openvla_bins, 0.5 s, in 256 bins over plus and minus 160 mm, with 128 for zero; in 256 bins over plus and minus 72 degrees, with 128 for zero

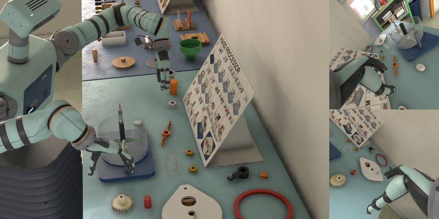R -136 153 1335, 4 84 55, 99 -10 8, 81, tips 13 -10 103, 18 89 104, 3 89 105. L -10 -93 1872, -4 85 52, -30 -50 81, 46, tips 12 -10 104, 20 -68 105, 6 -69 105. Base. Camera 1082, -4 -84 -55

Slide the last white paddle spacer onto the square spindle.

128 128 128 128 128 128 255 128 128 128 128 128 128 128 128 128 152 146 192 137 148 105 147 128 128 128 128 128 128 128 128 128 128 128 128
